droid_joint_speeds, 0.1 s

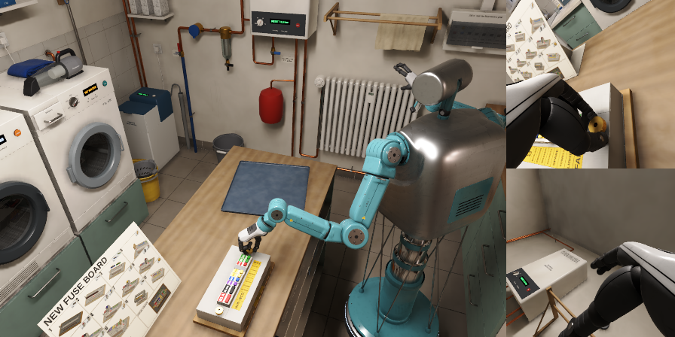R joints 38 61 -35 135 -29 -50 63, 529 -257 1294, 97 -11 -22, 25 32 91, 96, tips 15 -12 123, 21 106 124, 4 106 125. L joints -19 27 69 99 20 -78 22, 138 727 936, 0 0 -100, -22 -98 -1, 12, tips 15 -26 124, 15 -63 126, 6 -43 74. Torso joints 388. Base. Camera -770 1082 2014, 75 -32 -58, -41 -91 -3

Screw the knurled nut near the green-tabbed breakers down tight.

[-0.01, 0.00, 0.00, -0.01, 0.00, 0.01, 0.01, 0.00, 0.000, 0.000, 0.000, 0.000, 0.000, 0.000, 0.000, 0.000, 0.000, 0.00, 0.00, 0.00, 0.01, 0.00, -0.01, 0.00, 1.00, 0.010, -0.114, -0.050, 0.018, 0.106, -0.060, 0.000, 0.000, 0.000, 0.000, 0.000, 0.000, 0.00]
